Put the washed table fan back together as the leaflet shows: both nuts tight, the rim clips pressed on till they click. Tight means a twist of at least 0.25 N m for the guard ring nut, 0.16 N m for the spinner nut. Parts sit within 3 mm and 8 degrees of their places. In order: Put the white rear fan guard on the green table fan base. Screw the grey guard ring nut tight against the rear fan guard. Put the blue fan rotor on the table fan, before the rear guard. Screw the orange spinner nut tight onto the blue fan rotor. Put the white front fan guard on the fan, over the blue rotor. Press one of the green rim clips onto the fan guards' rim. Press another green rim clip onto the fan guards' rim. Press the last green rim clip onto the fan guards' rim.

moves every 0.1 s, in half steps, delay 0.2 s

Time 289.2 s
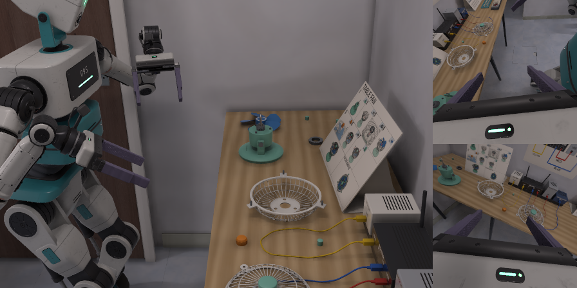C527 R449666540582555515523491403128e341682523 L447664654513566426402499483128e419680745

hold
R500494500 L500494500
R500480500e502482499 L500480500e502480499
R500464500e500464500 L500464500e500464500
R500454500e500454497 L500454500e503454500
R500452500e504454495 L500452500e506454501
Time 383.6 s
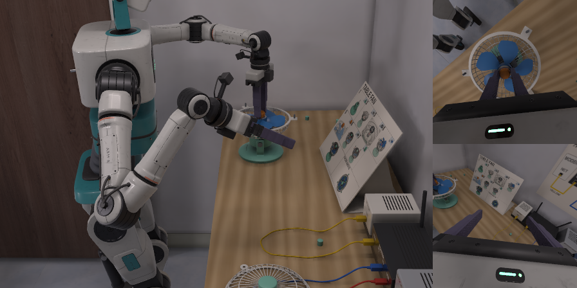C527 R533650553573555541554491416128e438667501 L532691680500600499551501586044e476624730

L500500500500492500500
L500500500500452500500
L500500500500408500500
L500500500500390500500
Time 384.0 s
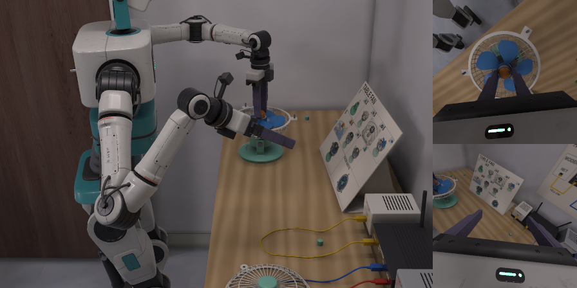C527 R533650553573555541554491416128e438667501 L532690680500600499544501590039e476624730

L500500500500386500500
L500500500500386503500
L499500498500386503500e500498500
L499500498498386501500
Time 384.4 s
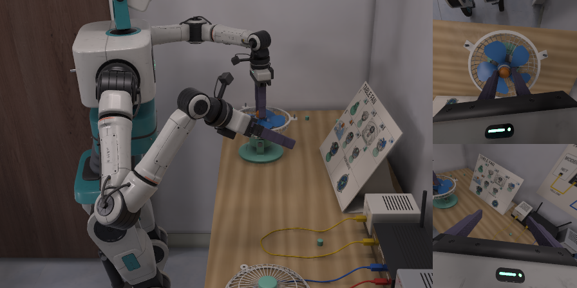C527 R533650553573555541554491416128e438667501 L532690680501600500463501593039e476626730

L500500500500386500500
L500502503500386500500
L500500500500386500500
L500500500498386501500
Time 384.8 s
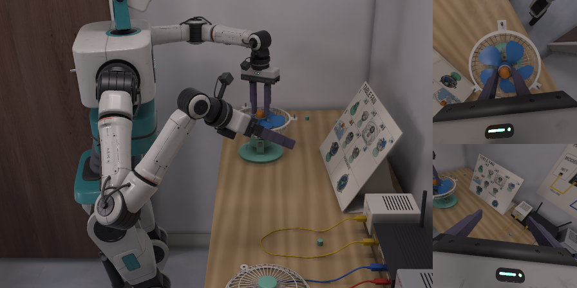C527 R533650553573555541554491416128e438667501 L532690680500600500405500532039e476626730

L500500500498386501500
L500500500501384502500
L500500500501386502500
L500500500500386500500
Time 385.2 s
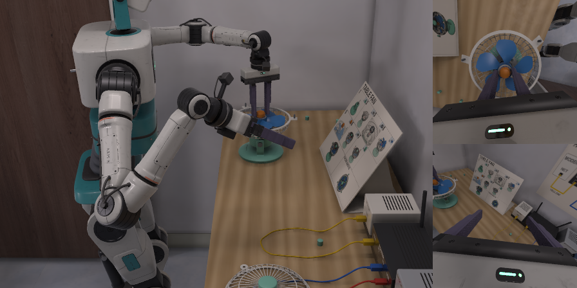C527 R533650553573555541554491416128e438667501 L532690680500600499415499448039e476627730

L500500500500386500500
L500500500500386500500
L500500500498386501500
L500500500498386501500
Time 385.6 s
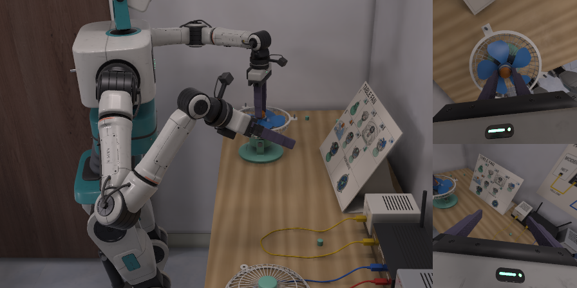C527 R533650553573555541554491416128e438667501 L532690680500600499485499401039e475629729

L500500500501386502500
L499500498501386502500
L502500499500386500500e498500501
L500500500500386500500
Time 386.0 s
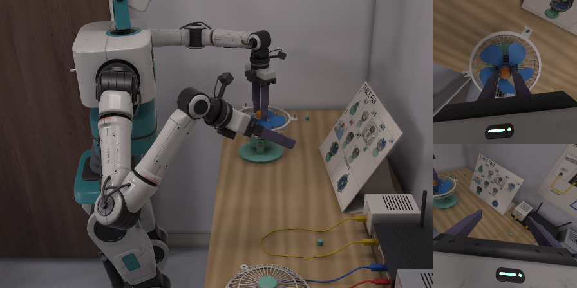C527 R533650553573555541554491416128e438667501 L532690680500600499566499425039e475631729

L500500500500394503479
L500502500500434503500
L500500500500476500500
hold
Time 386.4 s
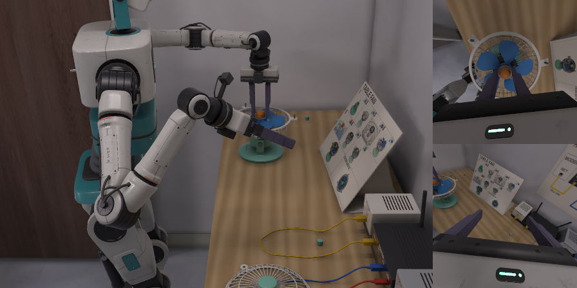C527 R533650553573555541554491416128e438667501 L532691680500600499600500495039e475632729

hold
hold
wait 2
L500498500500548500500
L500500500502598499500
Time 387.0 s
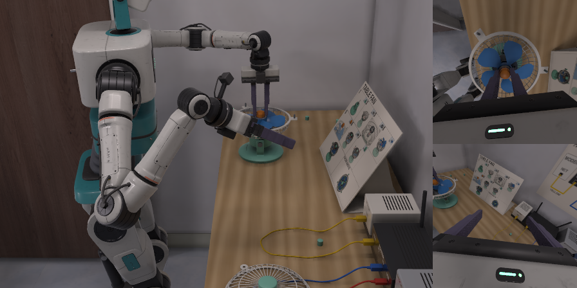C527 R533650553573555541554491416128e438667501 L532691680500600499600500500030e475632729

L500500500500614497500
L500500500499614498500
L500500500499614498500
L498500501499614498500
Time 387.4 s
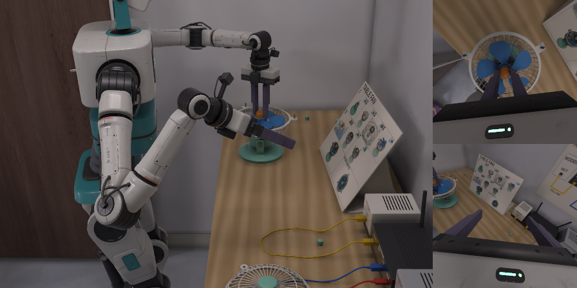C527 R533650553573555541554491416128e438667501 L532691680500600499569500428030e476630729

L498500501499614498500
L498500501499614498500
L498500501500614500500
L498500501500614500500
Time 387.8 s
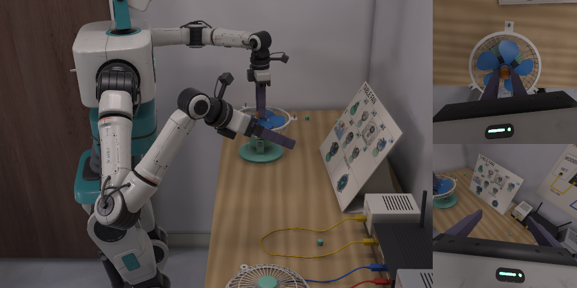C527 R533650553573555541554492416128e438667501 L532691679500600499490499401030e476629729

L498500504500614500500
L498500504500616500500
L498500504500614500500
L498500504502614499500
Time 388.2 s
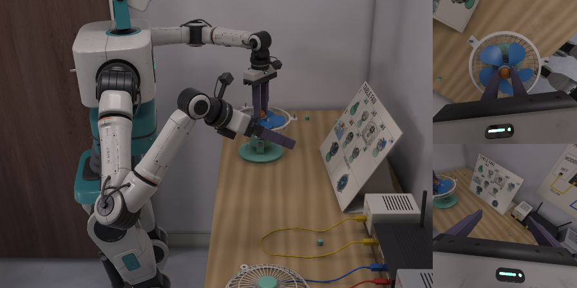C527 R533650553573555541554492416128e438667501 L532691679500600499417499444030e476628729

L501500504502614499500
L501500504502614499500
L501500504500614497500
L501500504500614497500
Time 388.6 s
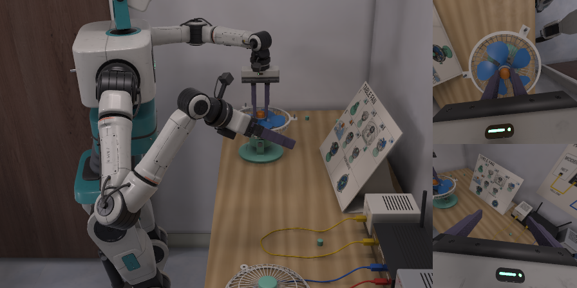C527 R533650553573555541554492416128e438667501 L532691679499600499404500528030e476626729

L501500504500614497500
L502500503500614497500
L502500503499614498500
L502500503499614498500
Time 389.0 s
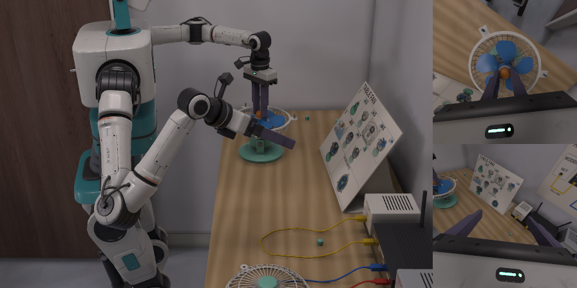C527 R533650553573555541554491416128e438667501 L532691679500600500459500591030e476625730

L502500503499614498500
L502498503499606498514
L501498502499566498509
hold
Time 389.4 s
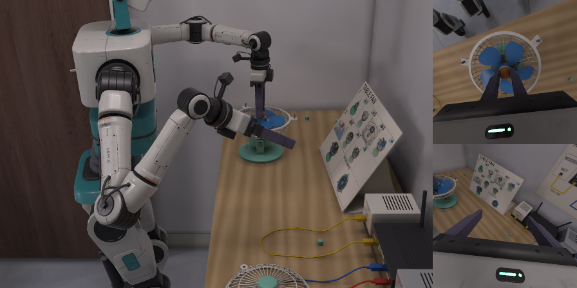C527 R533650553573555541554491416128e438667501 L532691680500600499542501591030e476625730

L503498500499504498500
hold
L500500500
L500502500500490500500
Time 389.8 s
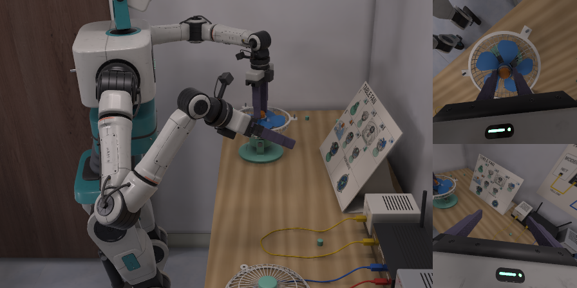C527 R533650553573555541554491416128e438667501 L532691680500600499551501586039e476624730

L500502500500450500500
L500500500501408502500e502494499
L500500500501390502500
L500500500500386500500
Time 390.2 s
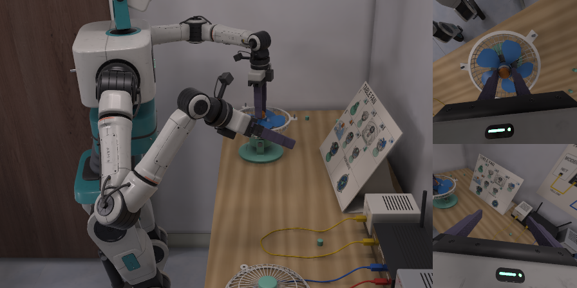C527 R533650553573555541554491416128e438667501 L532691680500600499517501599039e476624730

L499500498498386501500
L500500500498386501500
L500500500498386501500
L498500501501386502500
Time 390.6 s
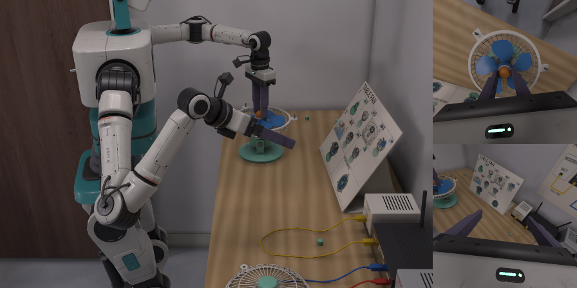C527 R533650553573555541554491416128e438667501 L532691680500600499435501576039e476625730

L498500501501386502500
L500500500500386500500
L502500499498386501500
L500500500498386501500
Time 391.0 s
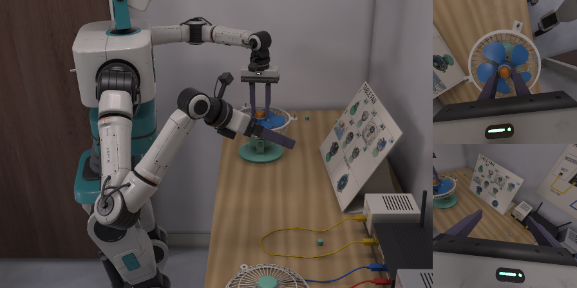C527 R533650553573555541554491416128e438667501 L532691680500600500400500500039e476626730

L499500498500386500500
L500500500500386500500
L500500500501386502500
L500500500501384502500
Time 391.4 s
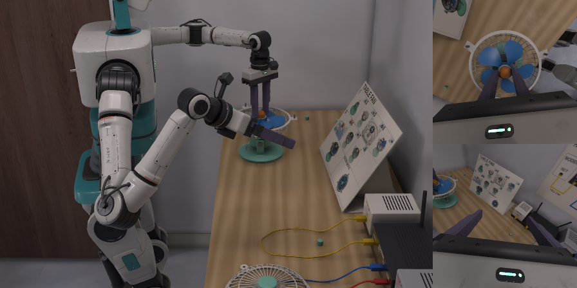C527 R533650553573555541554491416128e438667501 L532691680500600499436499423039e475628730

L502500499500386500500
L500500500500386500500
L498500501500386500500
L500500500500386500500
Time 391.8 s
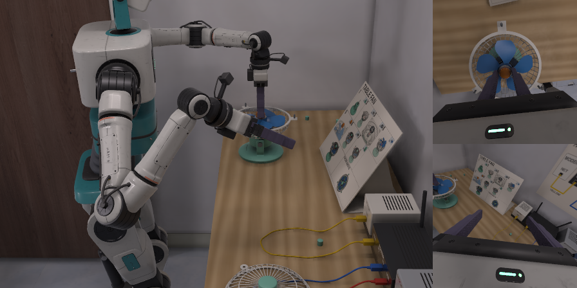C527 R533650553573555541554491416128e438667501 L532691680500600499518499402039e475630729

L500500500498386501500e500502500
L500502500498386501500
L500500500501386502500
L499500498501394502479
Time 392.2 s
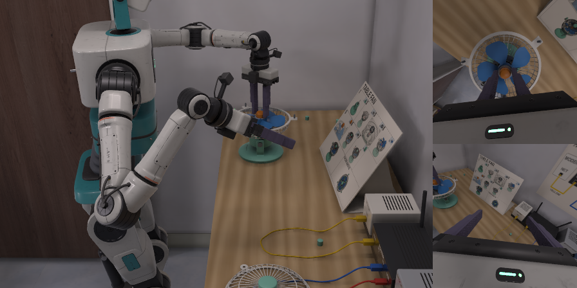C527 R533650553573555541554492416128e438667501 L532691680501600499587499450039e475631729

L502500499500434500500
L500500500500476500500
hold
hold
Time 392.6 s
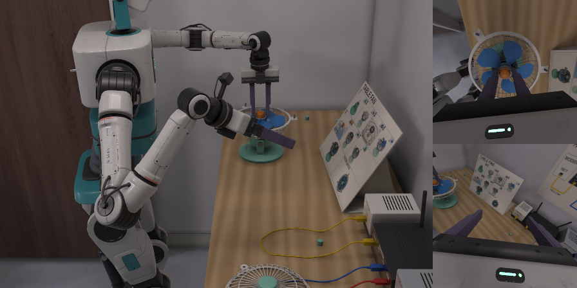C527 R533650553573555541554491416128e438667501 L532691680501600499600499500036e475632729

hold
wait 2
L500500500500550500500
L500500500500598500500
L500500500500614500500
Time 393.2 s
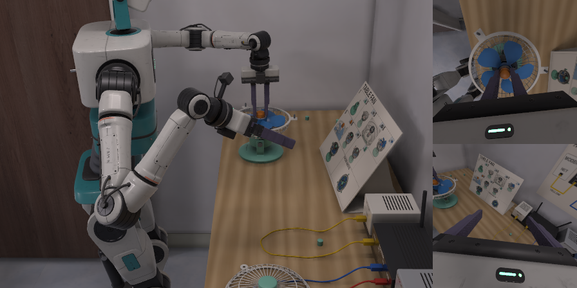C527 R533650553573555541554491416128e438667501 L532691680500600499599499485030e475632729

L500500500500616500500
L500500500499616498500
L498500501499616498500
L498500501499616498500
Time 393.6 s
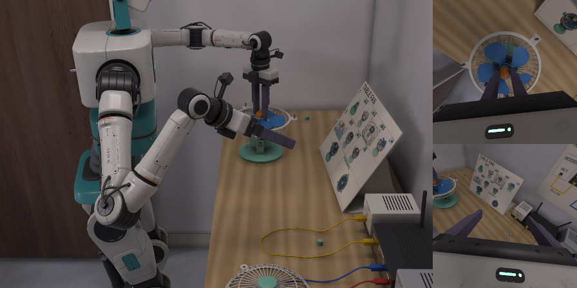C527 R533650553573555541554491416128e438667501 L532691680500600499551499414030e476630729

L498500501499616498500
L498500501500616500500
L498500501500614500500
L498500504500614500500
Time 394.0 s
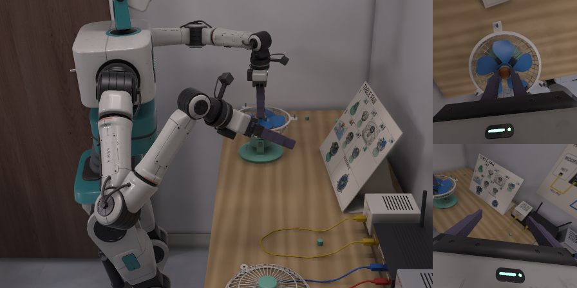C527 R533650553573555541554492416128e438667501 L532691679500600499466499406030e476629729

L498500504500616500500
L498500504502616499500
L498500504500616497500
L501500504500616497500
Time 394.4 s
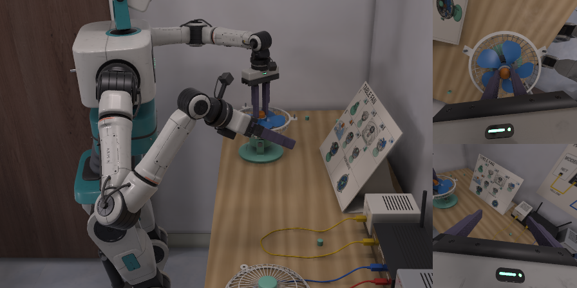C527 R533650553573555541554492416128e438667501 L532691679500600499406499466030e476627729

L501500504502614499500
L501500504502614499500
L501500504500616497500
L501500504500616497500
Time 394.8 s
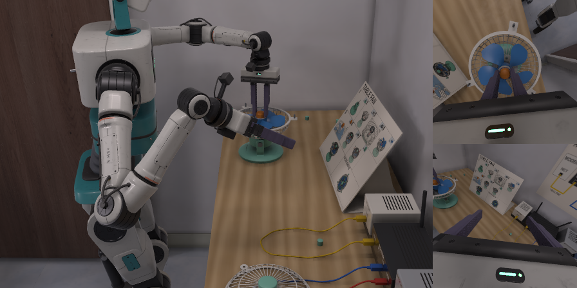C527 R533650553573555541554492416128e438667501 L532691679499600499414500551030e476626730

L502500503500612497500
L502500503500592497500
L502500503500570497500
L502500503499562498500e498490504
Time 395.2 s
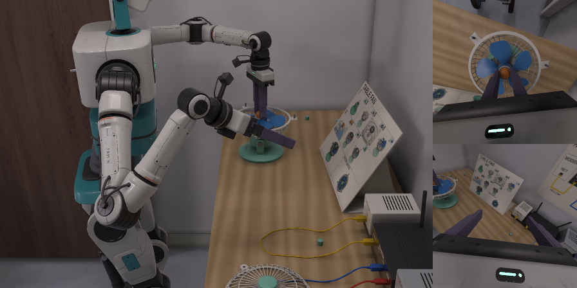C527 R533650553573555541554491416128e438667501 L532691679500600499477501597030e476625730

L502500503500556500500
L501500502502536499500
hold
hold
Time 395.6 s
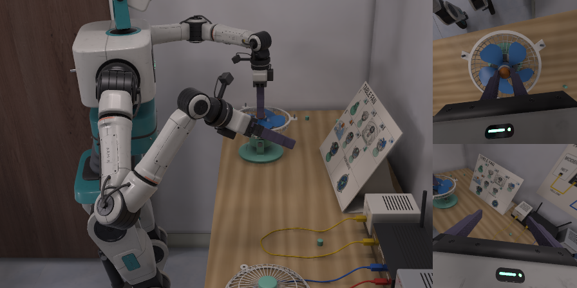C527 R533650553573555541554491416128e437667501 L532691679500600499514501599030e476624730

L500500503500502500515
L500500503500502500509
hold
hold
hold
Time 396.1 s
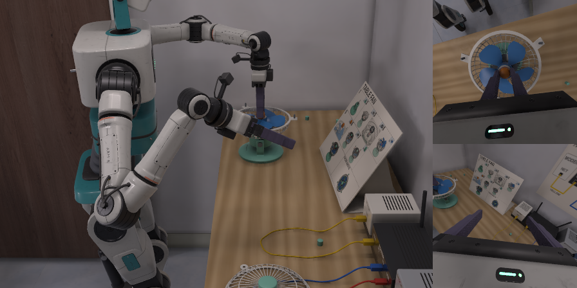C527 R533650553573555541554492416128e437667501 L532691680500600499515501599045e476624730

hold
hold
hold
R495514484500500500496 L500476500
R492530466500498503488 L502452503500496500500
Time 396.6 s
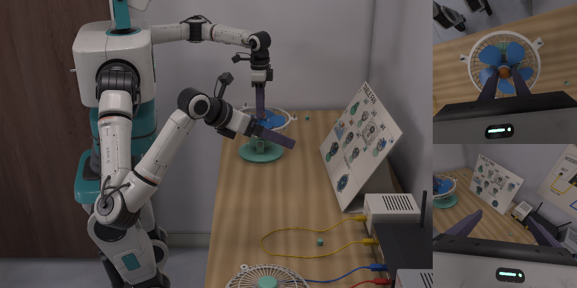C527 R533650553573555541554491416128e437667501 L532691680500600499516501599039e476624730

R488544450501498504500 L509450516499480496500
R485554436501498504480 L519460529500460490500
R482562429499498506500 L527476543499442486500
R481564424499498506492 L534486552499428481500
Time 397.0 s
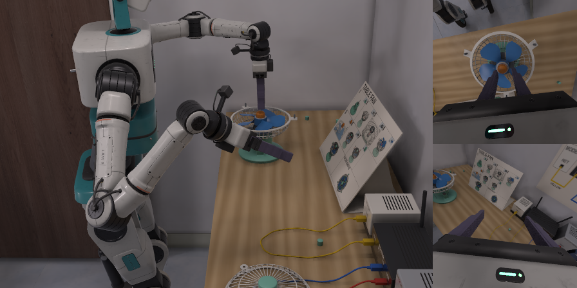C527 R531659542571557542555493417108e428672506 L534681683504600500500500600039e474620732

R481566424499498506500 L536490555497422480500
R482566426499498506492 L537490557493422478503
R482564426499500506500 L537490557489422478500
R481564424498500507492 L536492558486424478500
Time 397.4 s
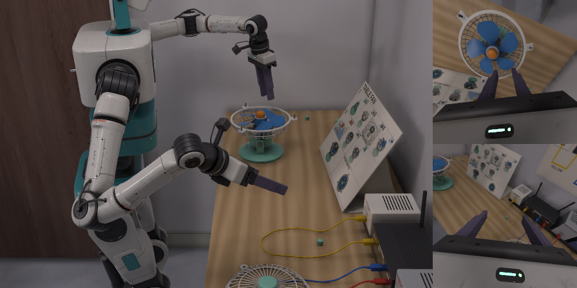C527 R527674526568559544557495418092e420674510 L542679695519598504446507584039e469620737

R481566424498498507500 L537492557484424475500
R481564424499498506492 L536490555481424474497
R481564424499498506500 L534490557478426474500
R482564426499498506493 L536490558475428473500
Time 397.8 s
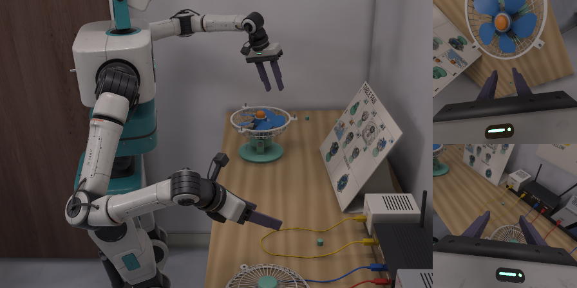C527 R523688509564562545559497419076e417673510 L550676708533594507412528539042e463622742

R483560430499500506500e512494489 L537490557473428473500
R484554437498500507497e514494489 L537488557470430473500
R487542452 L536488555467432472500
R493528468 L536490558464432472500
